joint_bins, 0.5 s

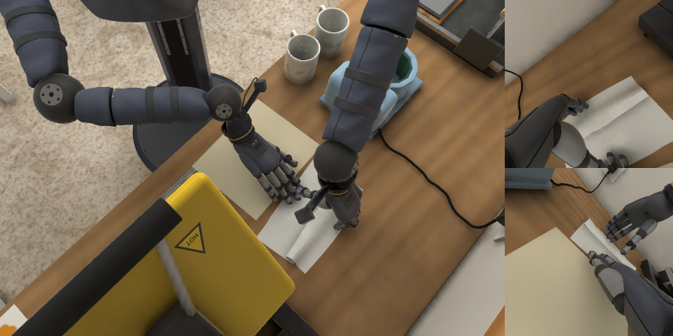R joints 68 -14 -95 77 -144 64 -131, 437 260 -12, 10 -6 -99, 63 77 1, 30, tips 56 104 74, 26 144 97, 5 154 102, -18 145 97, -40 123 85. L joints -60 133 29 90 99 -52 86, 544 380 38, -24 -32 -92, -55 -74 40, 96, tips 15 12 123, 21 -105 124, 4 -108 125, -13 -107 121, -28 -104 102. Torso joints 690. Camera 760 238 859, -36 0 -93, 2 100 -1

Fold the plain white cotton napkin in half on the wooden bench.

128 128 128 129 128 128 128 74 128 128 128 128 128 128 128 128 128 128 128 128 128 128 128 124 135 119 118 104 140 142 255 128 128 128 128 128 128 128 128 128 128 128 128 128 128 128 128
